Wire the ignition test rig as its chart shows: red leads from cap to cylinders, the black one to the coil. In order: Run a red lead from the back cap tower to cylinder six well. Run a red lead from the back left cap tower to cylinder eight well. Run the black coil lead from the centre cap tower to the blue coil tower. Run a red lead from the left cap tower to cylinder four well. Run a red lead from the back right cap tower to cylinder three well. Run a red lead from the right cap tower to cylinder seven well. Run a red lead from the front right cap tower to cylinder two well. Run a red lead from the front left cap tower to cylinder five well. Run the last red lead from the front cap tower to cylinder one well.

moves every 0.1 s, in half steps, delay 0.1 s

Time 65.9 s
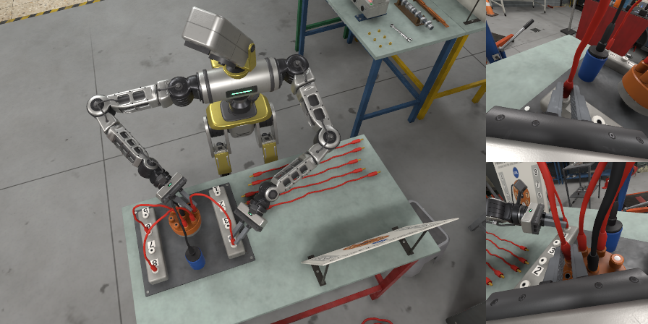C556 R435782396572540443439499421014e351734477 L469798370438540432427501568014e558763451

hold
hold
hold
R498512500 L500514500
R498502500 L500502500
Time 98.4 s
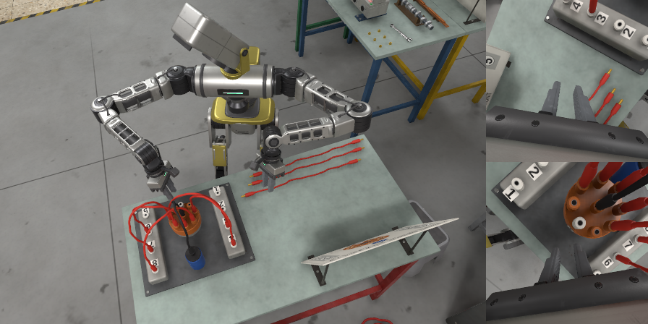C556 R415787414518597482483485403024e354736478 L505782413492594467446524581024e578726446

R579510523507488529500 L610528515520516474500e545504549
R580512516507488529500 L610528513520518474500
R579516512507490529500 L610530513520518476500
R576522505507490527500 L608534516520516476500
R573526499506490525500 L608536516520516474500
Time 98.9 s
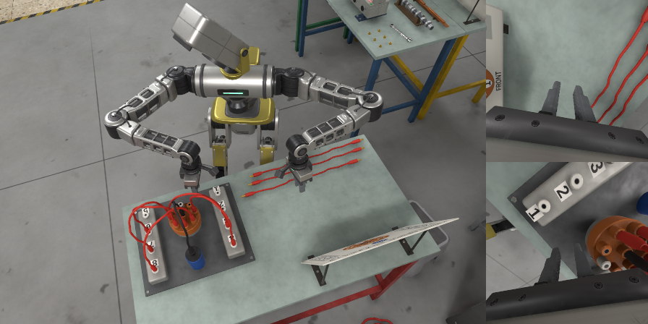C556 R438791418489599490498490401024e378732451 L538791417513598487466517593024e592730462

R570530492506490525500 L606536514520516474500
R568534484506490525500 L606538514518516476500
R565540476506490525500 L604540514518516476500
R558540472504492524500 L596540514516514477500
R546536472503492520500 L583536512515512481500e507504519
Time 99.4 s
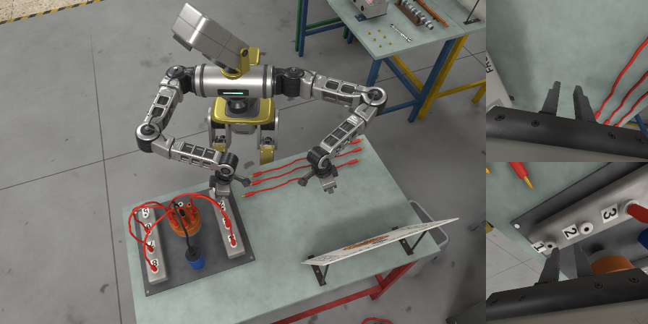C556 R455800414469595494507496400024e402734441 L564800420532595499482507598024e597734469

R534530476503494516500 L566528509512510486500
R525524481502496510500 L550520505508506488500
R518520487501496506500 L529514503505504491500
R511518492 L512506498
hold
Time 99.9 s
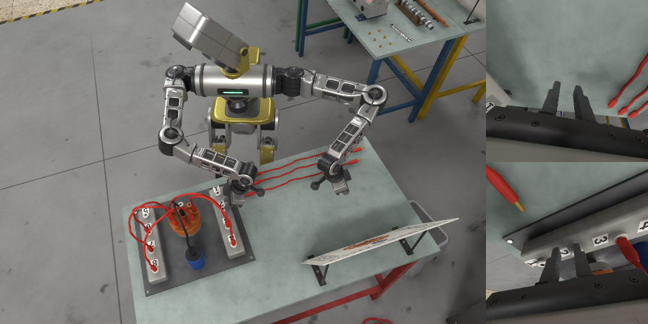C556 R462804409457590495511499401023e420738438 L578806422542590504489500599024e599735473

hold
hold
B497500505
B487500519
L502500502 B475499537
R503502504 B466499550
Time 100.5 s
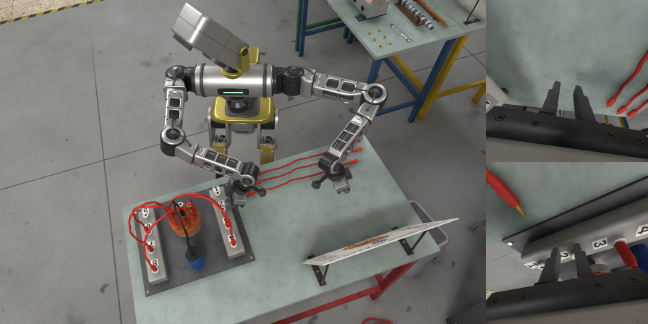C556 R465806410458590494514500401024e423738439 L580806426543590506487500599024e600735478

B464498552
R500500500 L500500500 B468499545
B479499530
hold
R497502496 L497502494
